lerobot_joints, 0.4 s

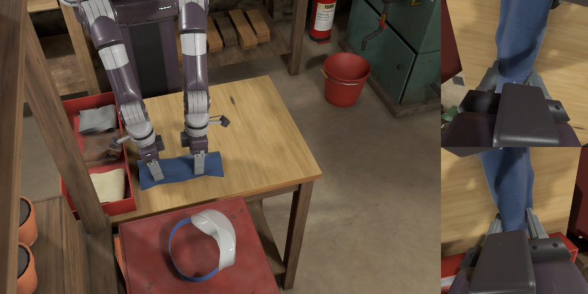R joints -11 77 19 42 11 35 -88, 591 -56 822, 10 14 -99, 99 1 10, 50. L joints -11 83 5 53 7 32 -85, 593 65 821, 11 -9 -99, -99 0 -11, 61. Torso joints 815. Base. Camera 1496 -49 1874, -66 14 -74, 24 97 -3
{"right_j1.pos": -11.5, "right_j2.pos": 77.3, "right_j3.pos": 18.9, "right_j4.pos": 41.8, "right_j5.pos": 11.4, "right_j6.pos": 35.1, "right_j7.pos": -88.3, "right_grip.pos": 53, "left_j1.pos": -11.5, "left_j2.pos": 82.9, "left_j3.pos": 4.6, "left_j4.pos": 53.0, "left_j5.pos": 7.3, "left_j6.pos": 32.5, "left_j7.pos": -84.8, "left_grip.pos": 65, "t1.pos": 814.6, "forward.pos": 0.0, "left.pos": 0.0, "turn_left.pos": 0.0}

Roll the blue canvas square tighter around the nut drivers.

{"right_j1.pos": -11.2, "right_j2.pos": 78.6, "right_j3.pos": 17.8, "right_j4.pos": 40.6, "right_j5.pos": 11.6, "right_j6.pos": 36.7, "right_j7.pos": -88.5, "right_grip.pos": 76, "left_j1.pos": -11.4, "left_j2.pos": 83.2, "left_j3.pos": 4.4, "left_j4.pos": 52.6, "left_j5.pos": 7.3, "left_j6.pos": 32.9, "left_j7.pos": -84.8, "left_grip.pos": 63, "t1.pos": 814.3, "forward.pos": 0.0, "left.pos": 0.0, "turn_left.pos": 0.0}
